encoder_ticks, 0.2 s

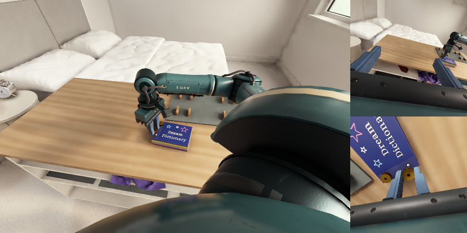R joints 57 57 -61 112 -105 97 -146, 413 -266 72, -2 0 -100, -26 97 0, 23. L joints 1 38 47 115 -67 82 -40, 390 371 311, 65 -76 -7, -76 -65 -1, 110. Torso joints 330. Base. Head -45 44. Camera 87 -58 502, 51 -51 -69, -71 -71 0
2692,2697,1353,3320,849,3154,392,23,2059,2482,2587,3352,1282,2983,1589,110,330,0,0,2048,1536,2548

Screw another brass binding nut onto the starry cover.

2695,2703,1345,3328,850,3150,298,0,2059,2482,2587,3352,1282,2983,1589,110,330,0,0,2048,1537,2548
